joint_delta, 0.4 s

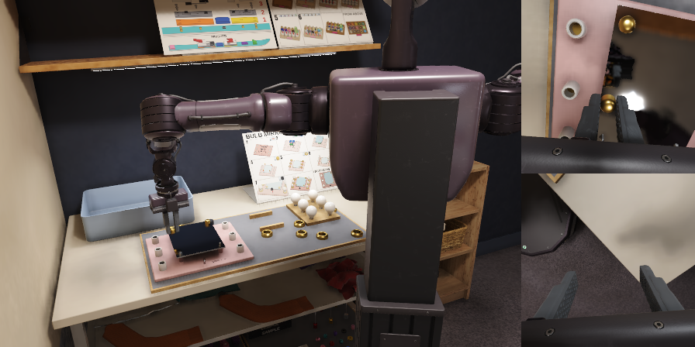R joints 95 38 -110 109 -73 -1 79, 426 -139 922, 0 0 -100, 99 -14 0, 69. L joints 83 112 -107 93 -65 1 -75, 217 624 877, 0 0 -100, 56 -83 0, 17. Torso joints 773. Base. Camera -868 169 1459, 93 14 -34, 14 -99 -4

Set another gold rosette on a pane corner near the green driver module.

R501498500497499502500500 L485631478636529463504483 T499 B500500500
